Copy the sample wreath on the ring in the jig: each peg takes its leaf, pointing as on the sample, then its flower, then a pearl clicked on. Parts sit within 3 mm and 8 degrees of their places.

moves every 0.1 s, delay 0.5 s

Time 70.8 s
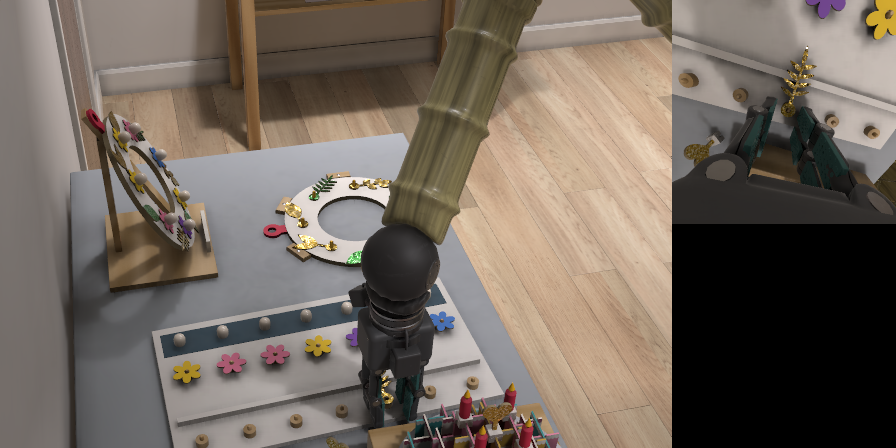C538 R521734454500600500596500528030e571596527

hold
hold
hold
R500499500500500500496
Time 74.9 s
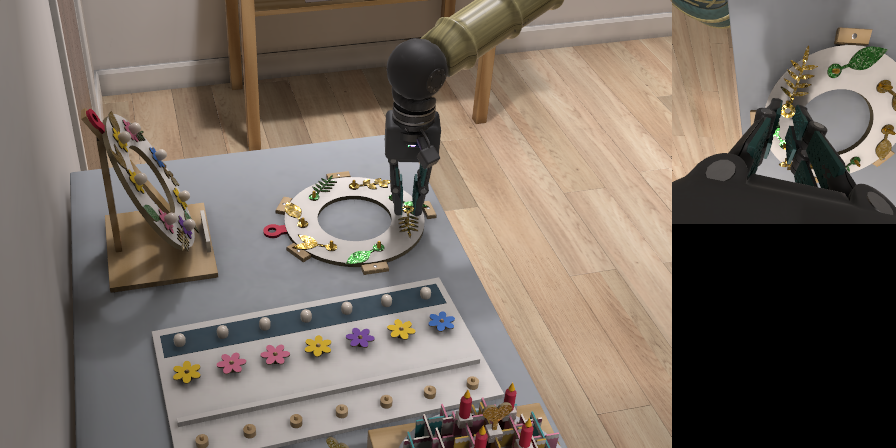C538 R532730554500600501400500501017e628646620

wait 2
R500501499500499500500
R499503499500498500500
R499504499
R499505499500499500500
R500505499
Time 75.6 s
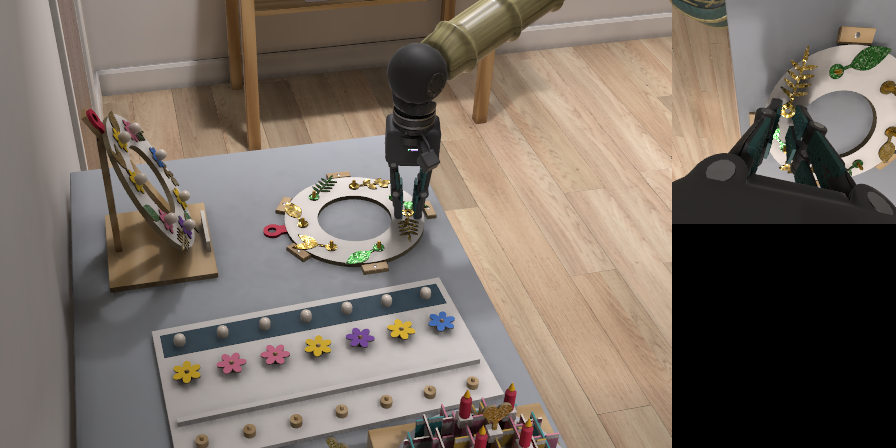C538 R532731554500600501400500501017e628647620

R500505499
R500504499
R500503499
hold
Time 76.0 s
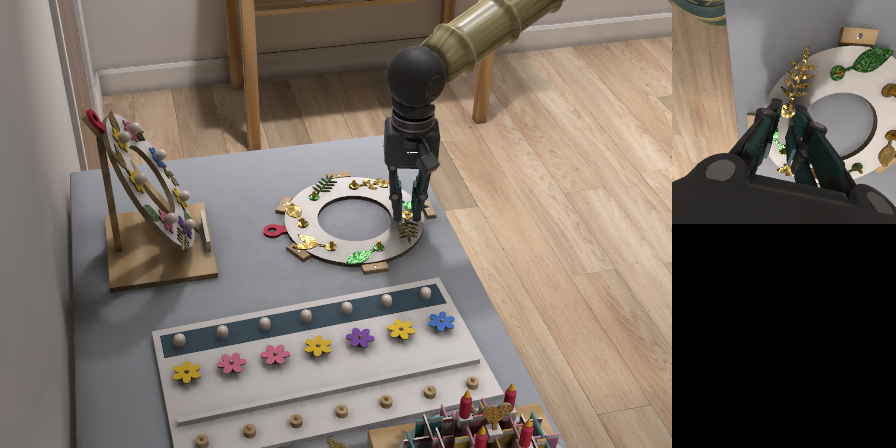C538 R531732554500600500400500499017e628647620

hold
R500500499
hold
hold
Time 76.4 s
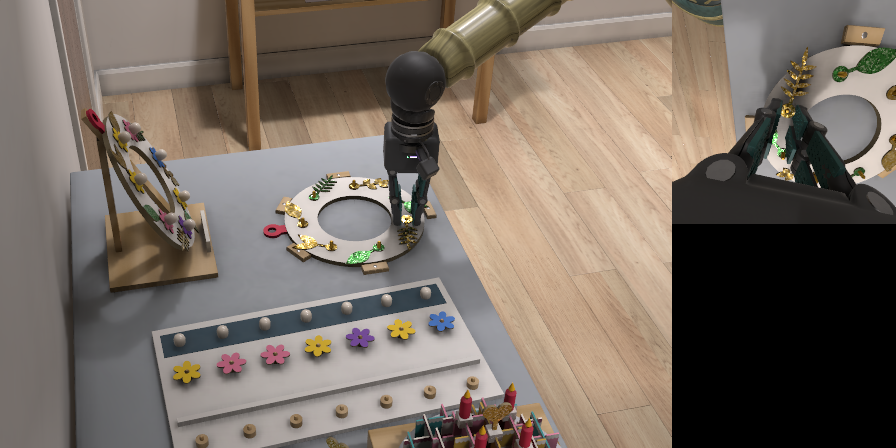C538 R531734554500600500400500499017e627647620

hold
R500499500
hold
R500499499500500500510
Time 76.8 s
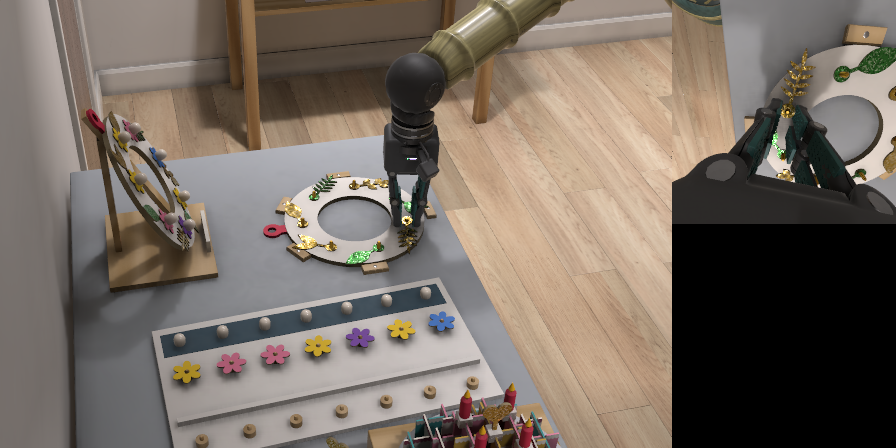C538 R531735554500600500400500499017e627647620

R500500499500500500509
hold
hold
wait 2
R500496499
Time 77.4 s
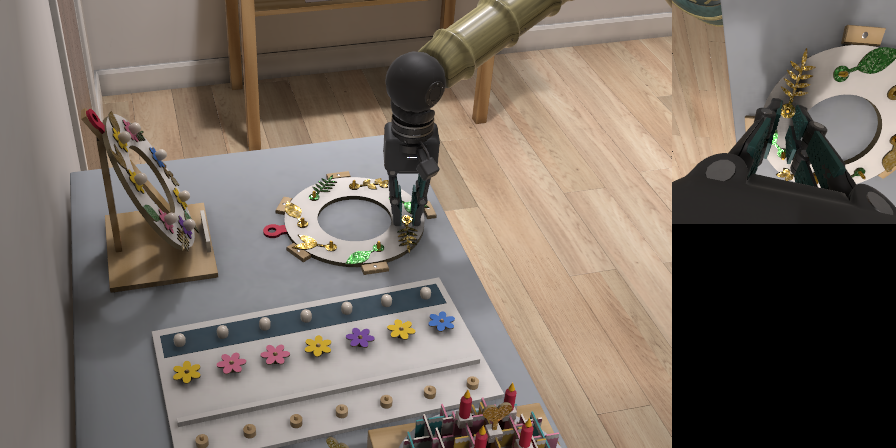C538 R531734554500600500400500499018e627647620

R500492500500500500521
R500483500
R500475499
R496470495500498500500
R491471489500496500500
R480479478500492499500
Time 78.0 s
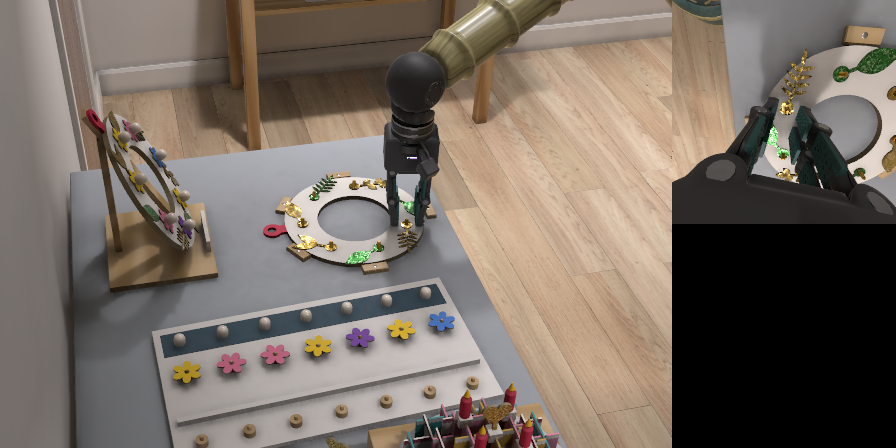C538 R531734554500600500400500499026e627647620

R470488467501487499500
R460496457501483500500
R455499450500480500500
R453500448499479500500
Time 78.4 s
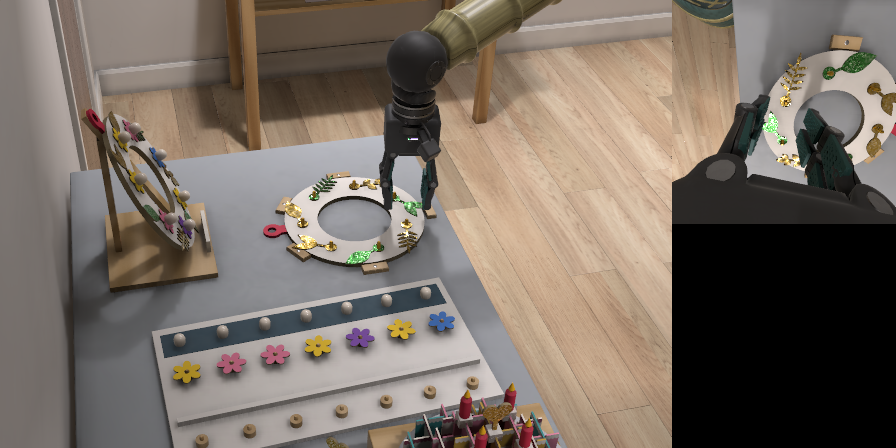C538 R531724553499600500400499498047e628644619

R453501448499479500500
R452501448500480501500
R452501448500480501500
R452500447499479501500
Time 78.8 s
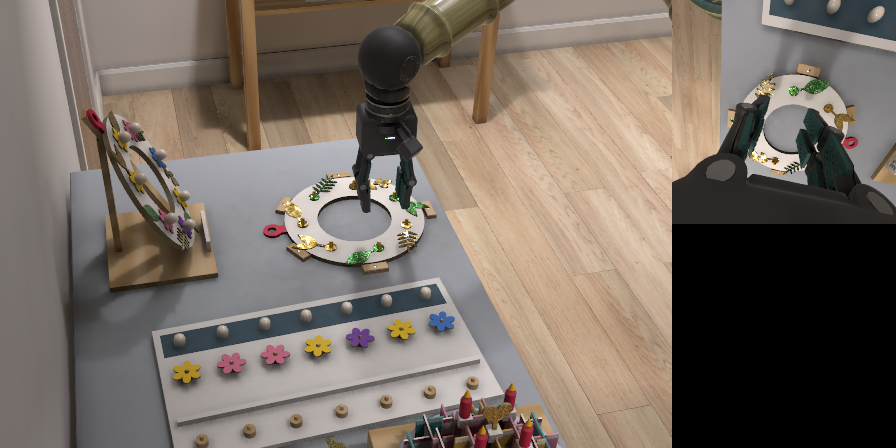C538 R519718540500600501402500480047e612635610

R452501448499479501500
R452501449500479501500
R452501448500479501500
R453502448500480501500
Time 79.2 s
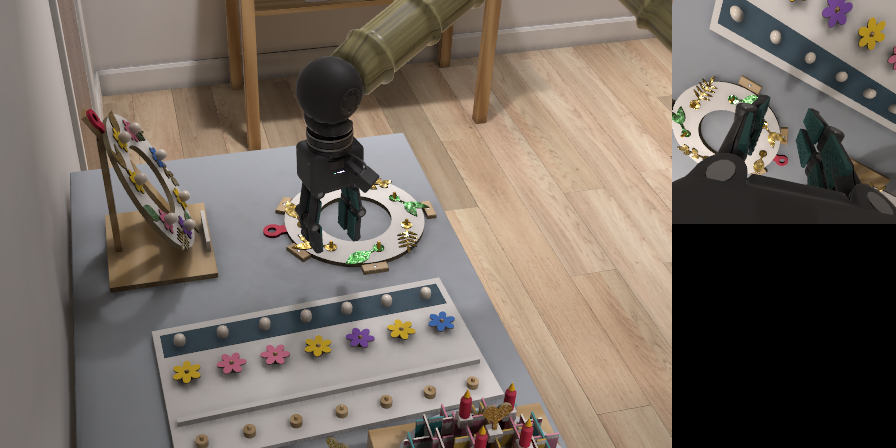C538 R499718518501600501413501451047e588630591

R455504452500481501500
R461508459500483501500
R469513468500486501500
R481517481500492501500
